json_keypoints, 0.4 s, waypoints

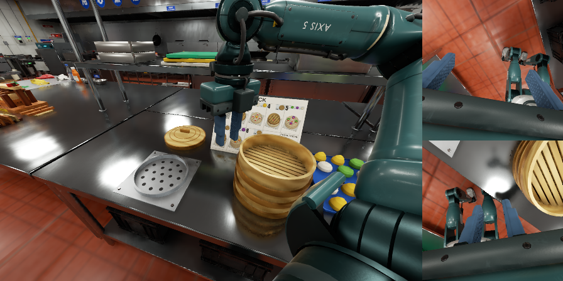R 322 -226 1103, 0 1 -100, 2 -100 -1, 30. L 372 403 1208, 0 0 -100, 0 -100 0, 110. Base. Head -32 34. Camera 104 -47 1283, 70 -44 -56, -53 -85 0
{"right": {"points": [322.0, -227.0, 1223.2, 321.7, -201.1, 1103.4, 322.9, -251.2, 1103.0]}, "left": {"points": [371.7, 402.9, 1328.2, 371.7, 337.7, 1208.2, 371.7, 467.7, 1208.1]}, "base": [0.0, 0.0, 0.000], "head": [-0.558, 0.594]}

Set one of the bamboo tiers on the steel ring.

{"right": {"points": [308.2, -313.7, 1137.2, 307.0, -288.3, 1017.3, 308.8, -338.4, 1017.1]}, "left": {"points": [371.9, 402.5, 1328.1, 371.9, 337.6, 1208.1, 371.9, 467.6, 1208.1]}, "base": [-0.1, 0.0, 0.000]}
